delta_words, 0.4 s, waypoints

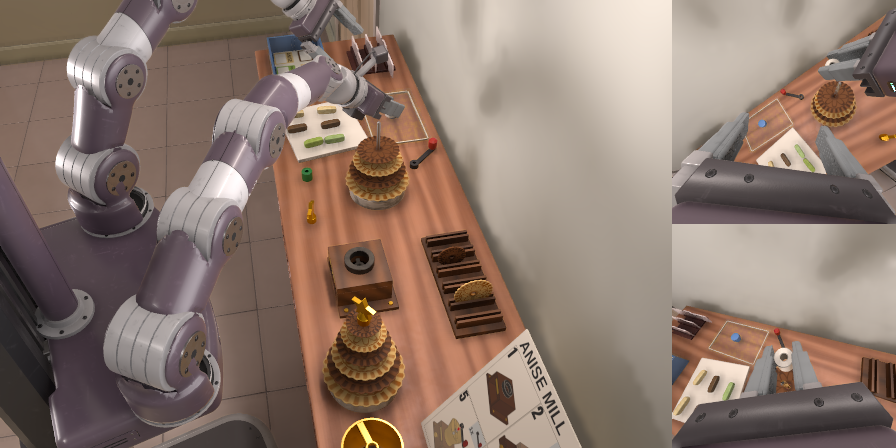R 91 802 1077, 62 63 46, 60 0 -80, 25. L -3 736 1193, 64 77 1, -46 39 -79, 94. Base. Camera 1035, -2 73 68, 100 3 0

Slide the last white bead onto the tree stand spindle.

R left 25 down 14 near 7 cw 1 close 4 B500500500
